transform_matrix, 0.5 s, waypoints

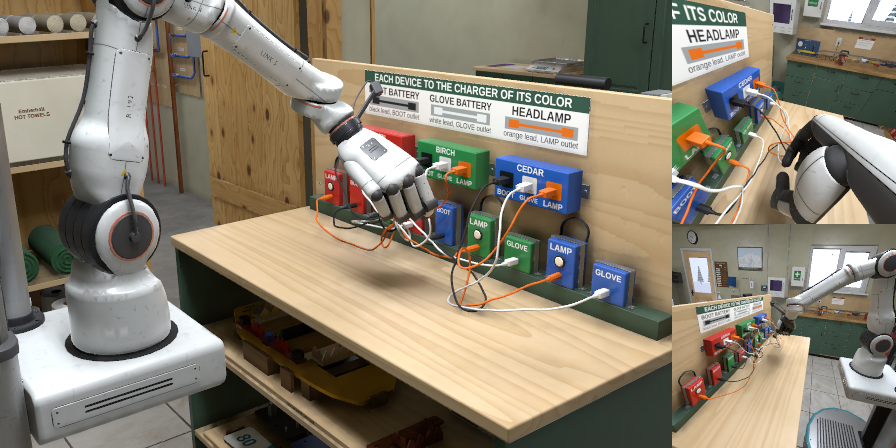R 622 -44 141, 45 5 -89, -3 -100 -7, 1, tips 25 50 154, 26 83 156, 9 62 105, -14 57 93, -30 55 84. Base. Camera -312 -1111 570, 55 78 -30, 81 -58 -2
matrix: 0.895 -0.027 0.446 0.622 -0.054 -0.997 0.048 -0.044 0.443 -0.067 -0.894 0.141; gripper: 0.001; thumb: 0.025 0.050 0.154; index: 0.026 0.083 0.156; middle: 0.009 0.062 0.105; ring: -0.014 0.057 0.093; little: -0.030 0.055 0.084
base: 0.000 0.000 0.000

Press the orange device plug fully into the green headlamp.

matrix: 0.894 -0.036 0.446 0.637 -0.065 -0.997 0.051 -0.049 0.443 -0.075 -0.894 0.121; gripper: 0.004; thumb: 0.025 0.048 0.155; index: 0.026 0.086 0.157; ring: -0.014 0.057 0.094; little: -0.030 0.056 0.085
